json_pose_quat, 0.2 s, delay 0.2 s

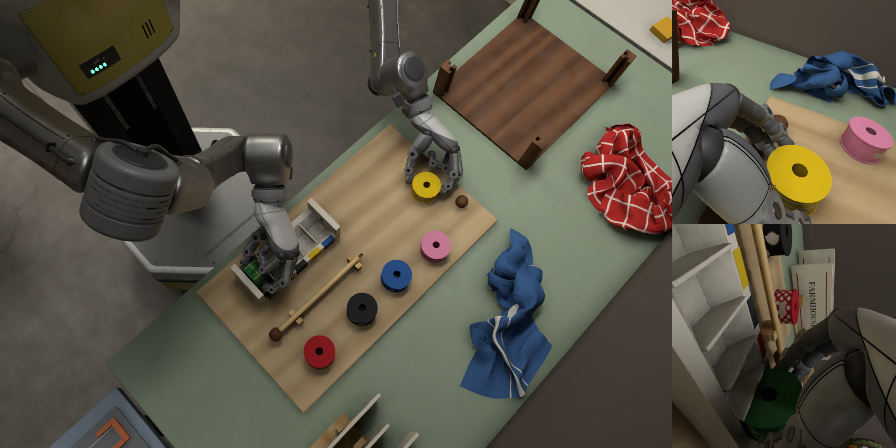R 548 -71 64, 2 -75 -66, 100 -2 5, 53, tips 12 13 134, 26 84 136, 8 82 135, -11 46 60. L 635 319 30, 38 -66 -65, -87 -49 0, 56, tips 12 -12 134, 26 -85 135, 7 -84 136, -11 -43 72. Base. Camera 849 -164 1093, -25 24 -94, 69 72 0
{"right": {"position": [0.548, -0.071, 0.064], "rotation": [0.306, 0.657, 0.631, -0.277], "gripper": 0.053, "thumb": [0.012, 0.013, 0.134], "index": [0.026, 0.084, 0.136], "middle": [0.008, 0.082, 0.135], "ring": [-0.011, 0.046, 0.060]}, "left": {"position": [0.635, 0.319, 0.030], "rotation": [0.212, 0.784, -0.456, 0.364], "gripper": 0.056, "thumb": [0.012, -0.012, 0.134], "index": [0.026, -0.085, 0.135], "middle": [0.007, -0.084, 0.136], "ring": [-0.011, -0.043, 0.072]}, "base": [0.000, 0.000, 0.000]}

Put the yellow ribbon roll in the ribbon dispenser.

{"right": {"position": [0.548, -0.071, 0.062], "rotation": [0.306, 0.657, 0.632, -0.276], "gripper": 0.038, "thumb": [0.011, 0.029, 0.132], "index": [0.024, 0.076, 0.135], "middle": [0.008, 0.075, 0.133], "ring": [-0.011, 0.046, 0.061]}, "left": {"gripper": 0.039, "thumb": [0.013, -0.029, 0.132], "index": [0.025, -0.079, 0.134], "middle": [0.007, -0.079, 0.134], "ring": [-0.011, -0.044, 0.068]}}
